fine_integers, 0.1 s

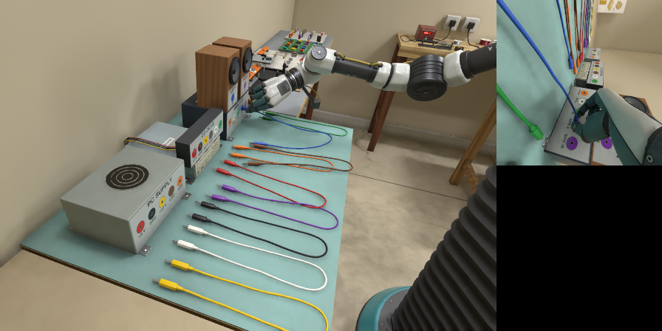R 640 -506 54, 76 -32 -56, 44 90 7, 0, tips 16 37 124, 17 57 125, 7 44 70, -10 40 62, -21 39 55. Base. Camera 776 351 464, -13 -80 -59, -99 12 6
64005,-50584,5387,5280,21084,-1787,0,1631,3716,12353,1660,5674,12525,658,4395,6989,-957,3974,6196,-2060,3910,5525,0,0,0

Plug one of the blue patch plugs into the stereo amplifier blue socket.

64728,-50846,5575,5281,21032,-1838,26,1935,6743,10836,2207,2575,10844,658,4395,6689,-957,3974,5896,-2060,3910,5325,-13,6,-1
